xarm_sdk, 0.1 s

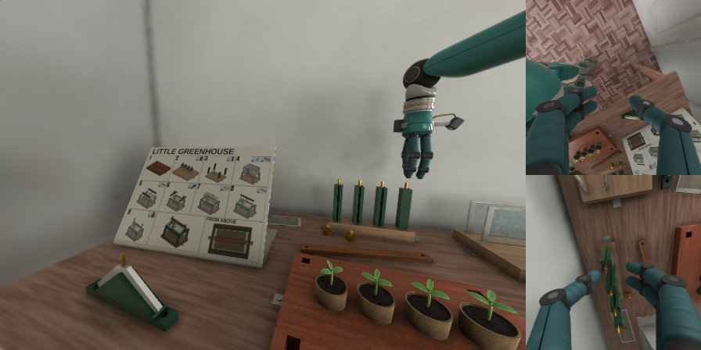R 473 -566 192, -1 0 -100, -69 73 1, 35, tips 0 -27 146, 12 26 147, -12 26 146. L 316 255 311, -1 0 -100, 97 26 0, 45, tips 0 32 146, 12 -31 147, -12 -31 147. Base. Head -22 8. Camera 194 -35 246, 92 -37 -14, -37 -93 0
right.set_servo_cartesian([473.4, -566.2, 191.8, 179.5, -0.1, -136.7])
right.set_gripper_position(237)
right.move_thumb(0.0, -26.6, 145.6)
right.move_index(11.5, 25.7, 146.7)
right.move_middle(-11.5, 25.6, 146.3)
left.set_servo_cartesian([315.7, 254.8, 311.1, -179.7, -0.2, 104.8])
left.set_gripper_position(304)
left.move_thumb(0.0, 31.5, 145.6)
left.move_index(11.5, -30.6, 146.6)
left.move_middle(-11.5, -30.9, 146.9)
base.move(0.0, 0.0, 0.0)
head.move(-21.9, 8.0)

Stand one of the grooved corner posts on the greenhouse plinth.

right.set_servo_cartesian([476.8, -574.1, 188.8, 180.0, 0.1, -131.2])
right.set_gripper_position(236)
right.move_thumb(0.0, -26.5, 145.9)
right.move_index(11.5, 25.6, 146.3)
right.move_middle(-11.5, 26.1, 147.1)
left.set_servo_cartesian([315.3, 254.8, 311.7, -179.8, -0.2, 104.8])
left.set_gripper_position(307)
left.move_thumb(0.0, 31.7, 145.6)
left.move_index(11.5, -31.2, 146.6)
left.move_middle(-11.5, -31.1, 146.9)
base.move(-0.1, -0.2, 0.0)
